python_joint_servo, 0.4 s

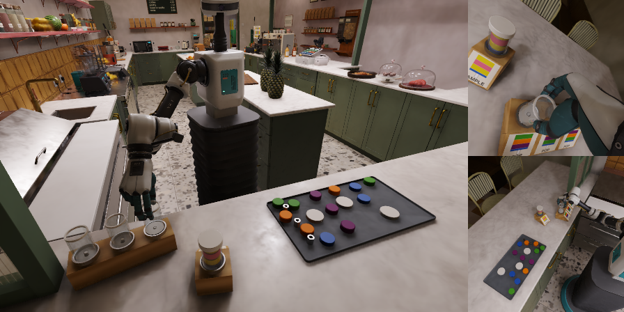R joints 25 42 99 26 -88 27, 511 -489 150, 0 0 -100, 90 -43 0, 44, tips 15 16 125, 24 75 126, 6 75 125, -10 43 56, -22 42 51. Torso joints 429. Base. Camera 1059 -515 580, -77 41 -48, 48 88 -2
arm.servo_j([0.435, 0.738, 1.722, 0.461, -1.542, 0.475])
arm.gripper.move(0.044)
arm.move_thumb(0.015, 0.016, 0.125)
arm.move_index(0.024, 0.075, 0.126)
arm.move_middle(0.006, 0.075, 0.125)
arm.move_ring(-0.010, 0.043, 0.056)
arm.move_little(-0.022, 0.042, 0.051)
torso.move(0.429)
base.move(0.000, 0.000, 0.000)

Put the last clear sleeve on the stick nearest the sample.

arm.servo_j([0.416, 0.736, 1.715, 0.457, -1.517, 0.477])
arm.gripper.move(0.029)
arm.move_thumb(0.016, 0.031, 0.122)
arm.move_index(0.023, 0.067, 0.125)
arm.move_middle(0.006, 0.068, 0.123)
arm.move_ring(-0.011, 0.042, 0.056)
